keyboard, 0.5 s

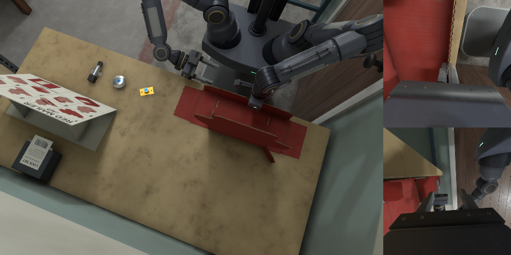R 94 999 495, 92 20 -34, 34 0 94, 66. L 255 1014 371, 0 100 -1, 35 1 94, 3. Base. Camera 1049, 1 97 26, 100 -1 0

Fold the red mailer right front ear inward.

R> d1 f5 s42 L> x3
